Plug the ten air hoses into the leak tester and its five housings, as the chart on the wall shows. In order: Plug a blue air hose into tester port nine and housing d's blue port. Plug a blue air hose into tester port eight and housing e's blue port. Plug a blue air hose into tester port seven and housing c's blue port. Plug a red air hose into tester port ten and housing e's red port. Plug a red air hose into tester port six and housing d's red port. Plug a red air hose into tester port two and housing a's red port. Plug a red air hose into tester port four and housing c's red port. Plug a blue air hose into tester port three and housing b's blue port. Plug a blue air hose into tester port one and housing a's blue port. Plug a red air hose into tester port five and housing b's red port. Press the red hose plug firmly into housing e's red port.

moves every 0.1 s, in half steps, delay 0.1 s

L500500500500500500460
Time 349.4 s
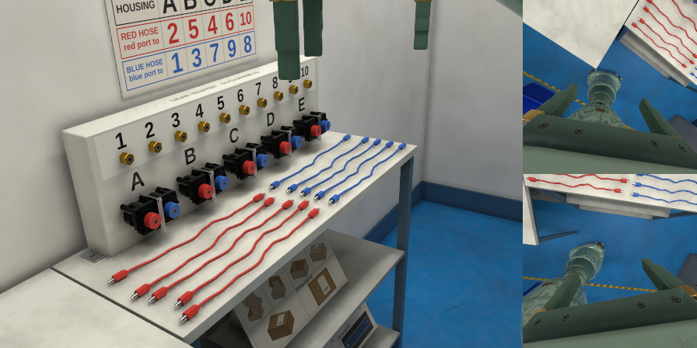C523 R566539465501600500528500596110e637484474 L509528383500600500527500596110e514486312

L500498500500500500460
L500494500500498500460
R502498498 L502480498502494502460
R502498498 L502462498502488504460
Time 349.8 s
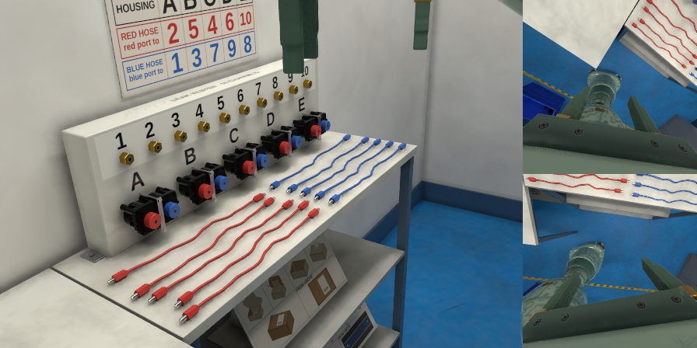C523 R566539465501600500529500596110e637484474 L509527383500600500526500597037e514485312

L500438498501480506490
L498414500501474508500
L498406500501468510500
L500410500501466512500
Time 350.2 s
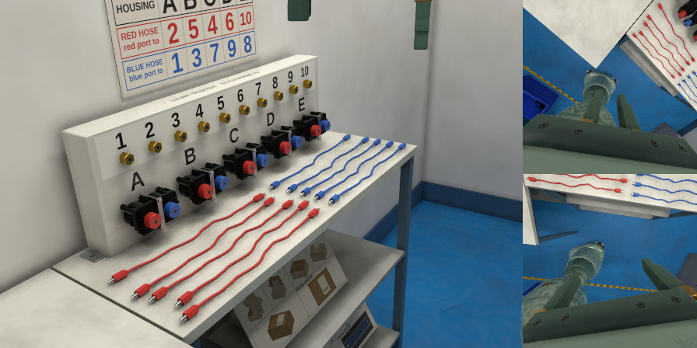C523 R566539465501600500529500596110e637484474 L508511383494600500508500600027e522476314

L506440501500464514500
L510482499498464514500
L514532500497464512500
L518572500497464512500
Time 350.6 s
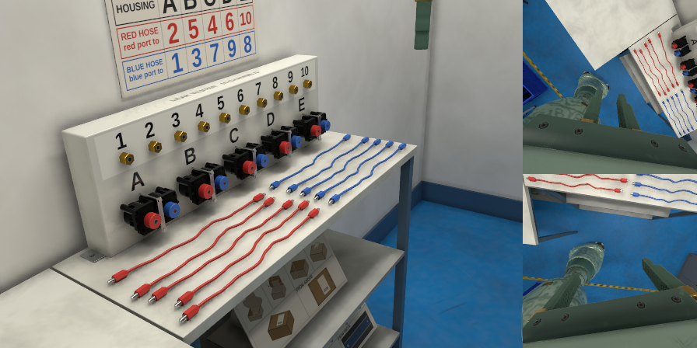C523 R566539465501600500529500596110e637484474 L510506383485599497482501598027e527472316

L522596500499464512500
L526604501497464512500
L528604501497464510500e464544518
L528606501495464509500e465550528
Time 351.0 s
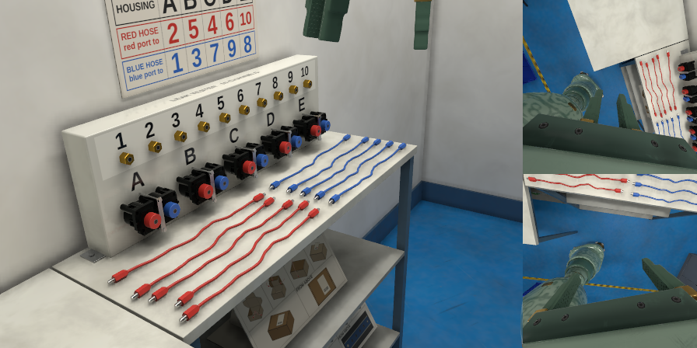C523 R566539465501600500529500596110e637484474 L515527383478597489456500590027e520480318

L526606501495464509500e472548535
L526606499495464509500e477548540
L528606499493464509500e481552544
L528606499493464509500e483560548
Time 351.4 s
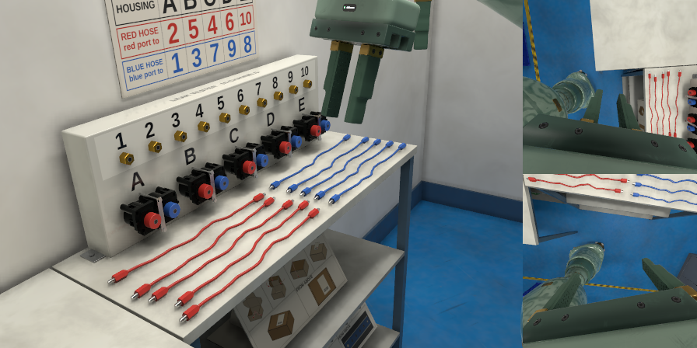C523 R566539465501600500529500596110e637484474 L521550383475595479435500576027e515490326

L528604499491464507500
L526602501491464507500
L515592508491464507500
L500578514491466507500
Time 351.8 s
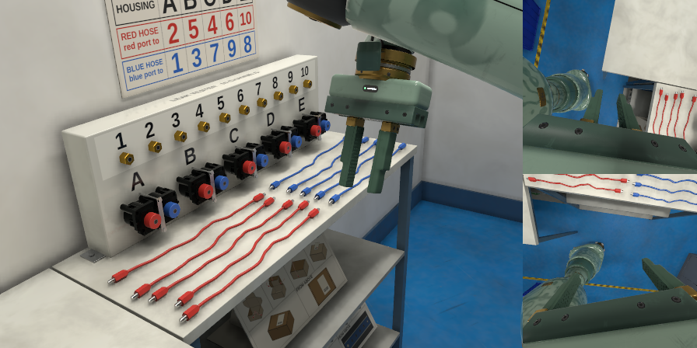C523 R566539465501600500529500596110e637484474 L525571384477591466417500556027e513503337

L477556528491466505500
L455532539491466505500
L447512540491472505500
L452502535494480503500
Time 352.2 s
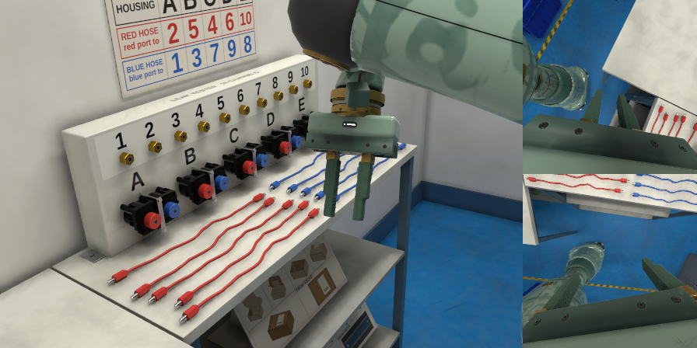C523 R566539465501600500529500596110e637484474 L518580391483587454406500535027e517510348

L467498524498486502500
L483498512
hold
L498498502500500500500
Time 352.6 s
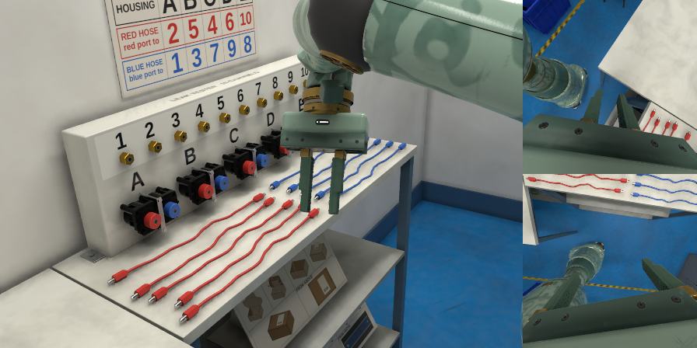C523 R566539465501600500529500596110e637484474 L513580394486587452404500528027e520512351

hold
hold
hold
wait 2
L500498498
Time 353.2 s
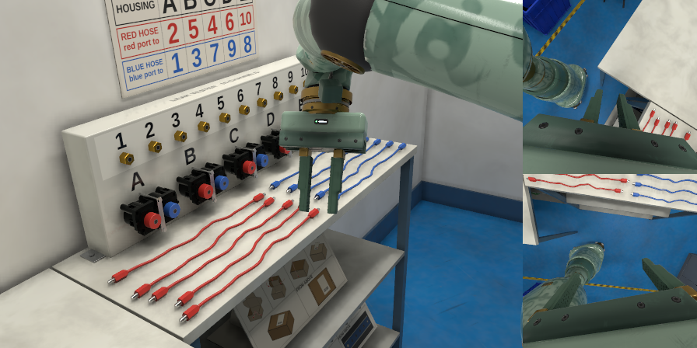C523 R566539465501600500529500596110e637484474 L513579395486587452404500528027e520512352

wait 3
R500500500
R498502500500500502500
R494504501498502504500
R490506503497504506500e504506504
R485510504495506509500e504508504
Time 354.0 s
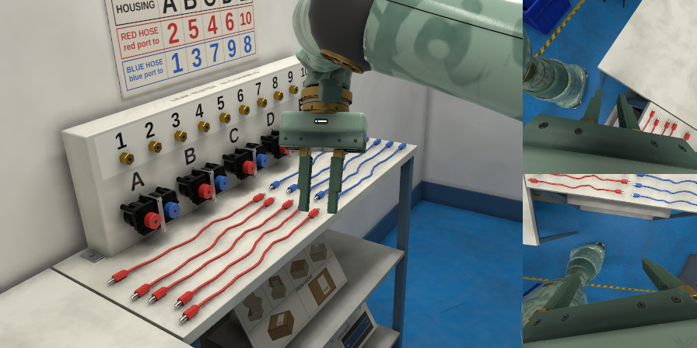C523 R565539465499600499529501596110e637485475 L513579395486587452404500528027e520512351

R481514506494506513500e507514507
R477516507492506515500e507518511
R471518511492508517500e507522513
R466520512492508521500e506526515
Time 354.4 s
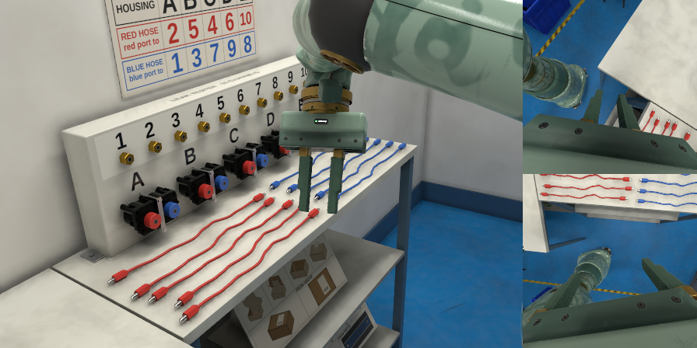C523 R560542467489599494533509594110e638488477 L513579395486587452404500528027e520512351

R460524514491508525500e508528515
R456524513491510527500e506530517
R452524515491510529500e506534517
R446524516490508531500e504540519
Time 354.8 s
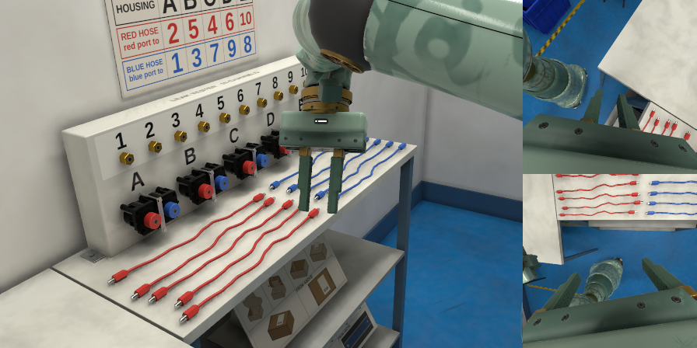C523 R552548470472595489537521590110e640495480 L513579395486587452404500528027e520512351

R442526518492508535500e504542519
R438524517492508537500e502544520
R434522515491506541500e500546520
R432520513493504544500 L502500498
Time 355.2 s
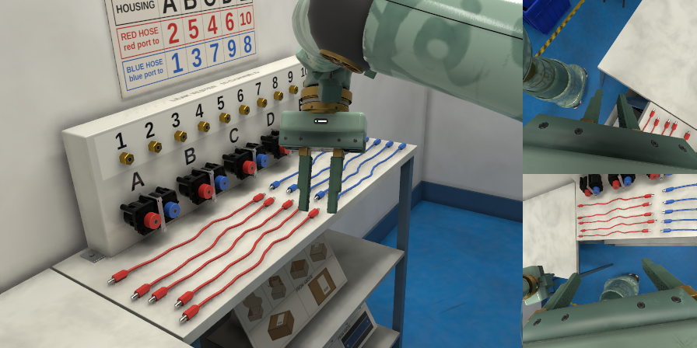C523 R539553473449584484534537586110e639504485 L513579395486587452404500528027e520512351

R430516510497502546500
R428508510505498549500
R430494514516492552500
R435476519534486554500e490546513
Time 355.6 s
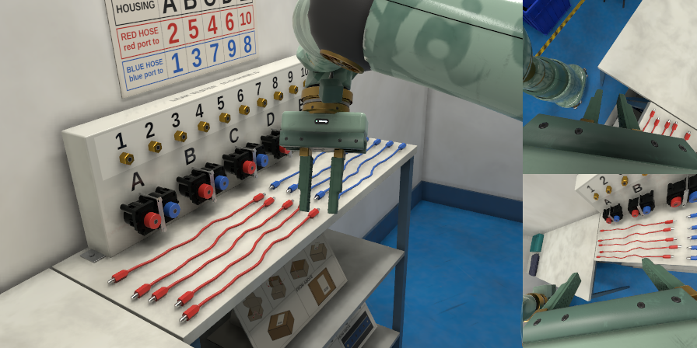C523 R524556476424563484520546586110e637514489 L513579394486587452404500528027e520512351

R445460522552482554500e495538509
R455446521565478551500e493532507
R464438516575476551500e493526505
R469434507579476549500
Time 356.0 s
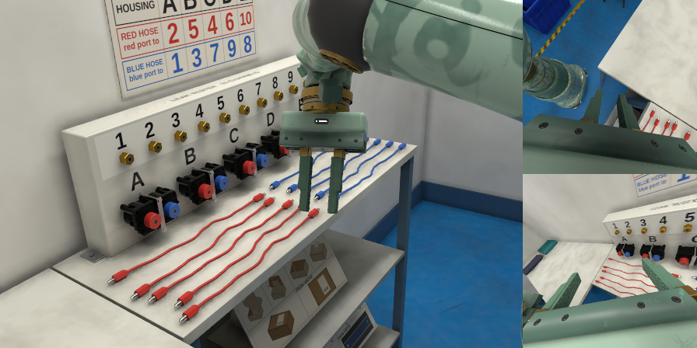C523 R513547480407535489493513599110e636522491 L513579394486587452404500528027e520511351

R475436493581476547500
R478436479583474548500
R484440466585474546500
R489446454587472546500
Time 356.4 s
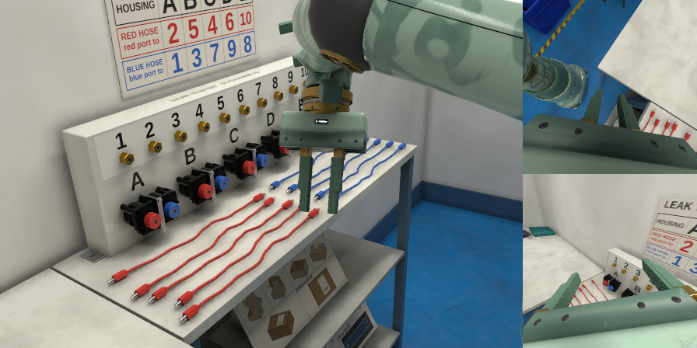C523 R508535477402509484482451585110e633526492 L513579394486587452404500528027e520512351

R494456445588470544500
R499472437588470542500
R504486430590468542500
R508498426592466540500
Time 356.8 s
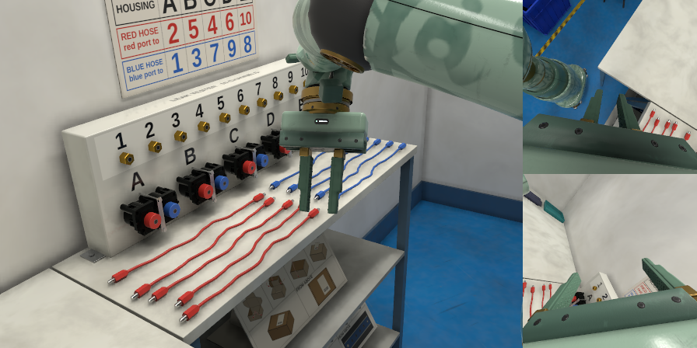C523 R507527467406495467490410542110e630528493 L513579394486587452404500528027e520512351

R512516427592466538500
R515530433591464536500
R517542439591464534500e475512505
R515554451589464530500
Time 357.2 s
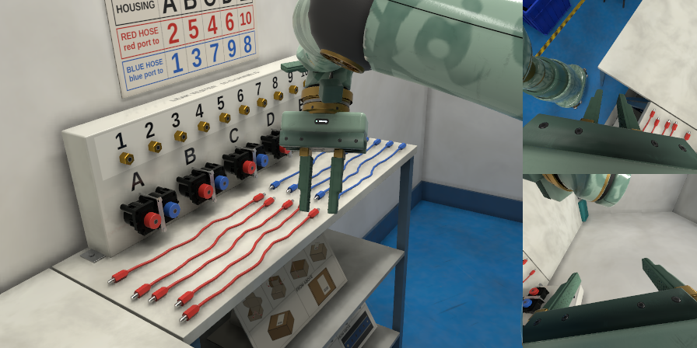C523 R509531451421503439520407470110e624531494 L513579394486587452404500528027e520511351

R519568460588462526500e471508505
R522584468586458520500e471502505
R527594475583456511500e469494505
R534602484578452503500e467488504
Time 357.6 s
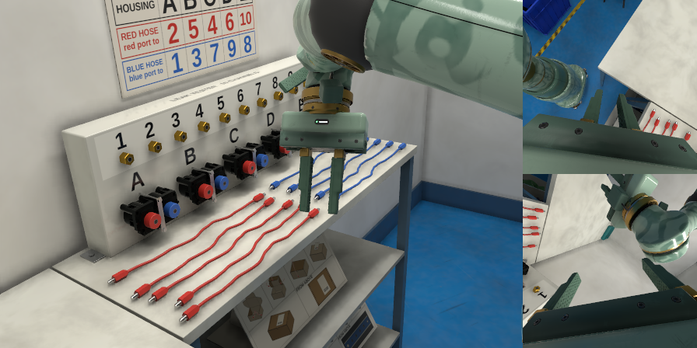C523 R513546443437532429550446432110e618532495 L513579394486587452404500528027e520511351

R543610495577450495500e465482504
R549610512574452488500e466478502
R549602530570454484500e468478502
R547588546568458481500e468480500
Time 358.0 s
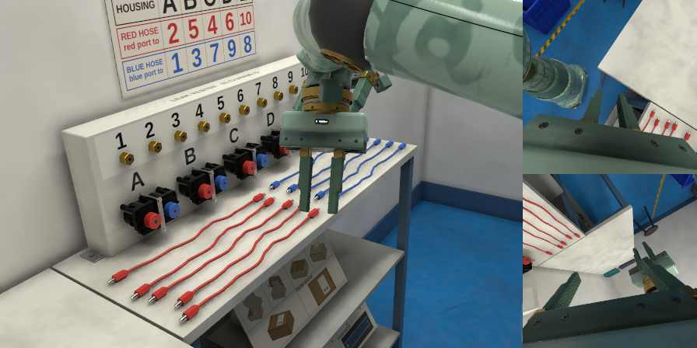C523 R523569443463570439573481434110e612528495 L513579394486587452404500528027e520512351

R546574559567462479500e470478501
R543558569563468479500
R536542574559472478500
R532528578557476480500
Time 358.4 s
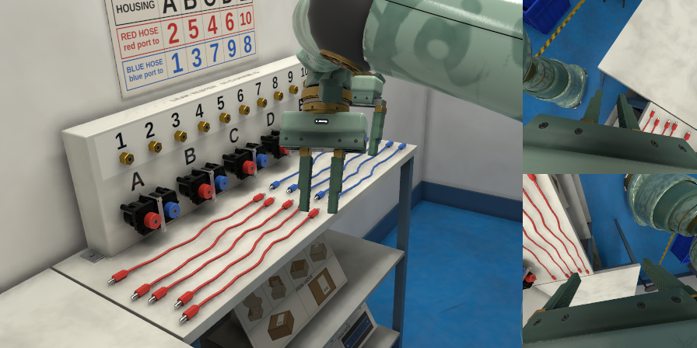C523 R532584457487595471587497451110e607525495 L513579394486587452404500528027e520512351

R528516578553480480500
R526506575550482481500e481476494
R522496571546486483500e479472494
R519490565542490485500
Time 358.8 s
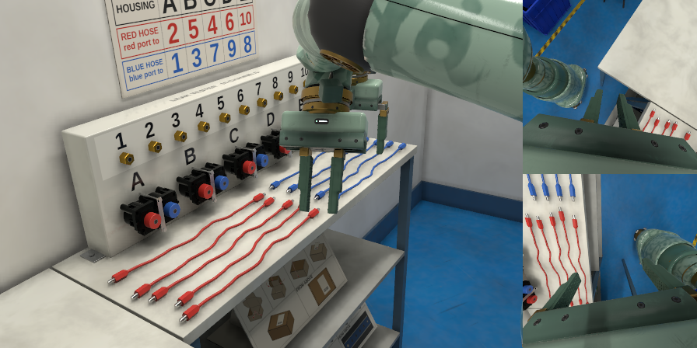C523 R537587473501600506594501465110e603520494 L513579394486587452404500528027e520512351

R517486560538492486500
R514482552534494488500
R511482546529496489500
R510482537525498491500
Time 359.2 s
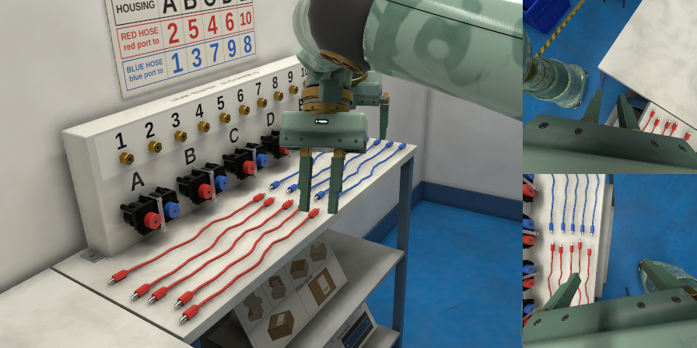C523 R540584486510594532595500470110e601516493 L513579394486587452404500528027e520512351

R509482531521498492500
R507484523517498494500
R506488517515500496500
R505492511510500497500e496500500
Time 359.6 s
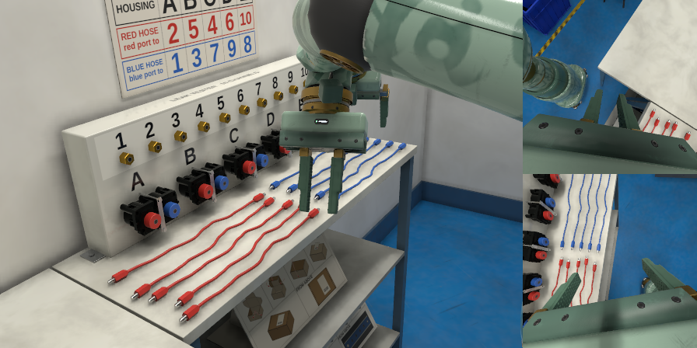C523 R542580492514588545596500471110e600514492 L513579394486587452404500528027e520512351

R501494506
hold
hold
hold
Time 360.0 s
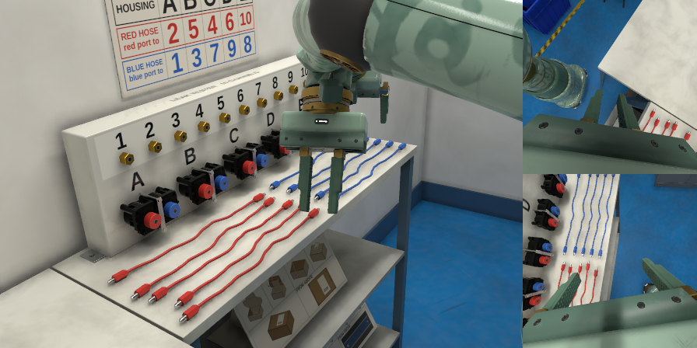C523 R542580493514587548596500472110e600514492 L513579394486587452404500528027e520512351

hold
R502500498
hold
R502498498
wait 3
B501499499
B503496498
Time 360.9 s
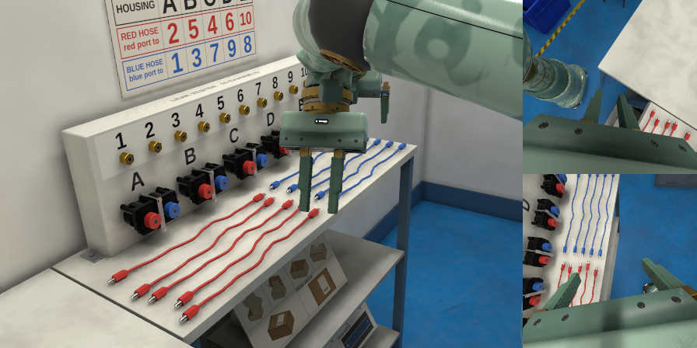C523 R542579493514587548596500471110e600514493 L513579395486587452404500528027e520512352

B505492496
B508487493
B511483490
B514479488
